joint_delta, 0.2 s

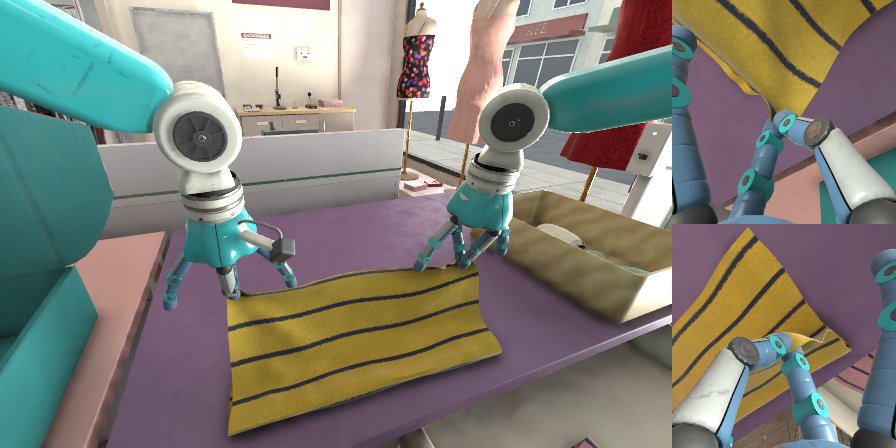R joints 64 57 -78 92 76 -67 -135, 505 -294 915, 13 1 -99, -99 -8 -13, 0, tips 0 -2 123, 75 0 121, 0 5 127, -75 0 122. L joints 91 22 -105 79 90 -57 81, 492 49 916, 14 2 -99, -99 -8 -14, 0, tips 0 0 123, 75 0 122, 0 -7 128, -75 0 122. Torso joints 538. Base. Head -12 26. Camera 166 -19 1164, 88 -19 -44, -21 -98 0

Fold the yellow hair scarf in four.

R493460499428499518471500t500524481i500500500m500457464r500500499 L471477503428503506445500t500475480i500500500m500544463r499500500 B500500500 E500500
